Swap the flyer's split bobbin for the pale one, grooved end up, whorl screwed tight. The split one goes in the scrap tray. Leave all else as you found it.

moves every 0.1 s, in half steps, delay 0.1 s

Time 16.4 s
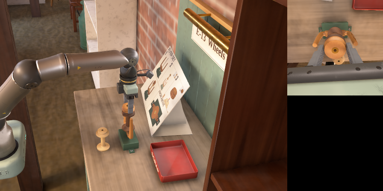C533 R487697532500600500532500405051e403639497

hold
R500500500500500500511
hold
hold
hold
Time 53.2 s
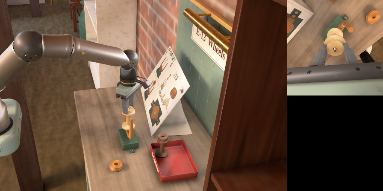C533 R487700532500600500451500413038e409612496

hold
R500502500
hold
hold
R500500500500500500517
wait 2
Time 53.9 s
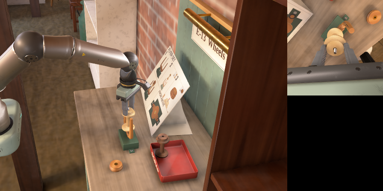C533 R487701532500600500451500413054e409613496

hold
R500494500
R500484500
R500466500
R500446497
R496446485500500500520
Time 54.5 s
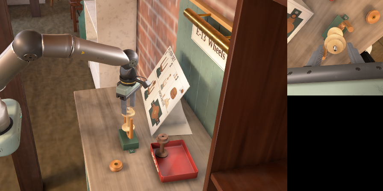C533 R487698532500600500451500413055e408611496

R491462466e478486483
R485482444e473488470
R477504420e468490463
R475518411e466492459
R474524408e467496458
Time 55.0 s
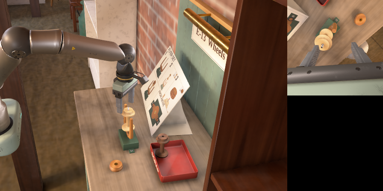C533 R483690520500600500451500413075e401607490

R476536412
R477552418
R482568431
R486582449
R491592468
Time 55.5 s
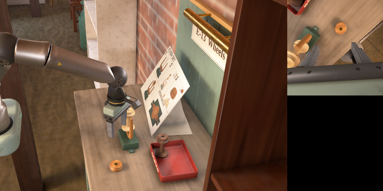C533 R477702497500600500451500413075e395609479

R496598485
R498594496
R500582500
R500562500
R500542500
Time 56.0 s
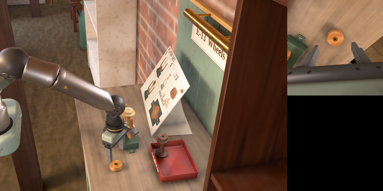C533 R476727492500600500451500413075e402619474

R500522500
R500508500
hold
hold
hold
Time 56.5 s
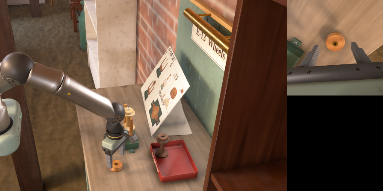C533 R476733492500600500451500413075e405622474

R500508500500500500493
R500516500
R500528500e509518492
R500534500
R501530498
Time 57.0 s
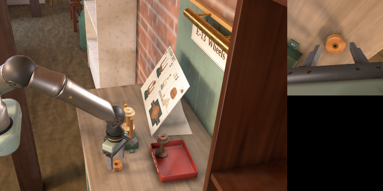C533 R476738492500600500451500413068e406624473

R500520500
R500510500
hold
R500500500
R500500500500498500471
